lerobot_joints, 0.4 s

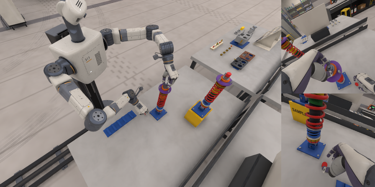R joints 71 17 -110 101 22 -73 133, 517 34 57, 12 32 -94, 94 -34 0, 21, tips 15 22 124, 15 72 125, 6 43 74, -10 40 66, -21 39 60. L joints 93 42 -79 95 83 -64 39, 611 103 365, -9 -23 -97, -94 35 1, 7, tips 15 -31 124, 16 -63 125, 6 -43 68, -10 -40 60, -21 -39 54. Torso joints 686. Base. Camera 721 -455 987, -28 54 -80, 87 49 3
{"right_j1.pos": 71.0, "right_j2.pos": 16.5, "right_j3.pos": -110.0, "right_j4.pos": 100.7, "right_j5.pos": 22.0, "right_j6.pos": -73.4, "right_j7.pos": 133.1, "right_grip.pos": 22, "right_thumb_x.pos": 15.1, "right_thumb_y.pos": 21.6, "right_thumb_z.pos": 124.4, "right_index_x.pos": 15.4, "right_index_y.pos": 72.0, "right_index_z.pos": 125.1, "right_middle_x.pos": 6.2, "right_middle_y.pos": 43.2, "right_middle_z.pos": 74.5, "right_ring_x.pos": -10.1, "right_ring_y.pos": 39.8, "right_ring_z.pos": 66.4, "right_little_x.pos": -21.5, "right_little_y.pos": 39.0, "right_little_z.pos": 59.7, "left_j1.pos": 92.6, "left_j2.pos": 42.0, "left_j3.pos": -79.3, "left_j4.pos": 95.2, "left_j5.pos": 83.0, "left_j6.pos": -64.4, "left_j7.pos": 39.5, "left_grip.pos": 7, "left_thumb_x.pos": 15.4, "left_thumb_y.pos": -31.2, "left_thumb_z.pos": 124.0, "left_index_x.pos": 15.6, "left_index_y.pos": -63.3, "left_index_z.pos": 124.8, "left_middle_x.pos": 6.4, "left_middle_y.pos": -43.3, "left_middle_z.pos": 67.9, "left_ring_x.pos": -10.0, "left_ring_y.pos": -39.7, "left_ring_z.pos": 60.0, "left_little_x.pos": -21.1, "left_little_y.pos": -39.2, "left_little_z.pos": 54.5, "t1.pos": 686.5, "forward.pos": 0.0, "left.pos": 0.0, "turn_left.pos": 0.0}

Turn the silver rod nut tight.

{"right_j1.pos": 70.8, "right_j2.pos": 16.5, "right_j3.pos": -110.1, "right_j4.pos": 100.5, "right_j5.pos": 21.8, "right_j6.pos": -73.2, "right_j7.pos": 133.2, "right_grip.pos": 22, "right_thumb_x.pos": 15.2, "right_thumb_y.pos": 20.7, "right_thumb_z.pos": 124.4, "right_index_x.pos": 15.2, "right_index_y.pos": 72.1, "right_index_z.pos": 125.0, "right_middle_x.pos": 6.1, "right_middle_y.pos": 43.3, "right_middle_z.pos": 74.6, "right_ring_x.pos": -10.1, "right_ring_y.pos": 39.9, "right_ring_z.pos": 66.7, "right_little_x.pos": -21.5, "right_little_y.pos": 39.0, "right_little_z.pos": 59.1, "left_j1.pos": 87.7, "left_j2.pos": 31.5, "left_j3.pos": -70.3, "left_j4.pos": 69.1, "left_j5.pos": 110.6, "left_j6.pos": -80.1, "left_j7.pos": -24.3, "left_grip.pos": 0, "left_thumb_x.pos": 16.2, "left_thumb_y.pos": -45.2, "left_thumb_z.pos": 119.5, "left_index_x.pos": 17.2, "left_index_y.pos": -51.1, "left_index_z.pos": 120.8, "left_middle_x.pos": 6.3, "left_middle_y.pos": -43.3, "left_middle_z.pos": 65.3, "left_ring_x.pos": -10.0, "left_ring_y.pos": -40.8, "left_ring_z.pos": 57.6, "left_little_x.pos": -21.2, "left_little_y.pos": -40.3, "left_little_z.pos": 52.1, "t1.pos": 687.8, "forward.pos": 0.0, "left.pos": 0.0, "turn_left.pos": 0.0}
